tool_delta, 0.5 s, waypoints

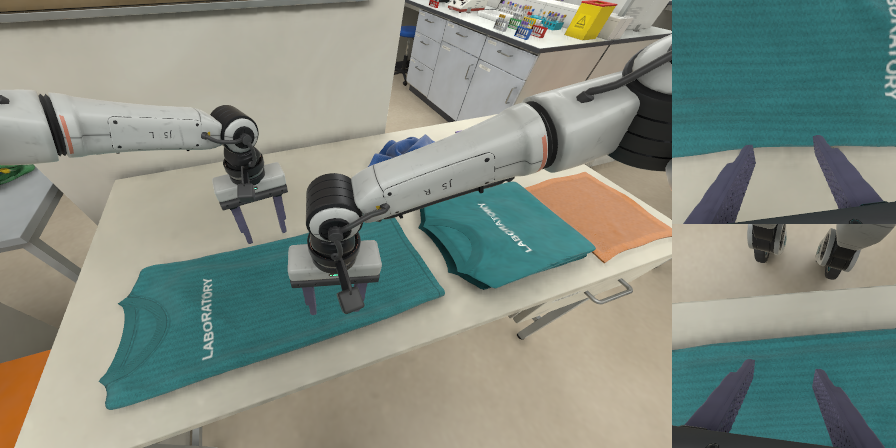R -2 469 211, 0 100 0, -100 0 -8, 70. L -165 475 394, 0 100 0, -91 0 -40, 70. Base. Head 0 49. Camera 1369, 0 75 66, 100 0 0

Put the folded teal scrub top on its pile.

R530571522499500473500 L508479517500500511500 B500500500
